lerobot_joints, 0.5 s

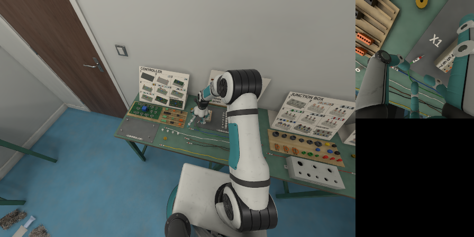R joints -19 51 95 0 34 127, 588 184 920, 0 0 -100, -30 -95 0, 41, tips 0 -29 132, 113 -36 129, 17 23 132, -17 23 132, -113 -36 129. Torso joints 827. Base. Camera 12 206 1760, 53 14 -83, 25 -97 0
{"j1.pos": -19.1, "j2.pos": 51.0, "j3.pos": 95.1, "j4.pos": 0.1, "j5.pos": 33.9, "j6.pos": 126.6, "grip.pos": 26, "thumb_x.pos": 0.0, "thumb_y.pos": -29.1, "thumb_z.pos": 132.3, "index_x.pos": 113.2, "index_y.pos": -36.5, "index_z.pos": 128.6, "middle_x.pos": 16.6, "middle_y.pos": 22.8, "middle_z.pos": 132.5, "ring_x.pos": -16.6, "ring_y.pos": 23.1, "ring_z.pos": 132.5, "little_x.pos": -112.7, "little_y.pos": -36.3, "little_z.pos": 129.2, "t1.pos": 826.8, "forward.pos": 0.0, "left.pos": 0.0, "turn_left.pos": 0.0}

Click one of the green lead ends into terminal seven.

{"j1.pos": -19.1, "j2.pos": 51.0, "j3.pos": 95.1, "j4.pos": 0.1, "j5.pos": 33.9, "j6.pos": 126.6, "grip.pos": 52, "thumb_x.pos": 0.0, "thumb_y.pos": -50.3, "thumb_z.pos": 146.4, "index_x.pos": 112.5, "index_y.pos": -36.9, "index_z.pos": 128.5, "middle_x.pos": 29.7, "middle_y.pos": 41.2, "middle_z.pos": 146.6, "ring_x.pos": -29.7, "ring_y.pos": 40.6, "ring_z.pos": 146.6, "little_x.pos": -112.9, "little_y.pos": -36.1, "little_z.pos": 129.0, "t1.pos": 826.8, "forward.pos": -0.1, "left.pos": -0.2, "turn_left.pos": 0.0}
